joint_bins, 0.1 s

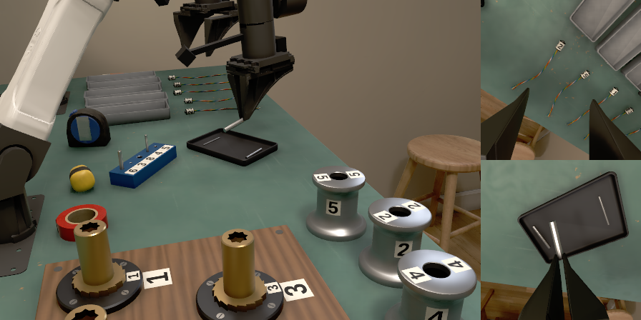R joints 25 36 68 72 93 4, 422 -133 70, 8 -1 -100, -36 93 -4, 7. L joints 22 27 68 84 90 52, 389 133 134, 2 0 -100, -50 87 -1, 75. Camera 227 -897 329, 22 89 -40, 97 -25 -3

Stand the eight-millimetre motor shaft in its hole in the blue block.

131 109 153 113 132 137 0 128 128 128 128 128 128 255
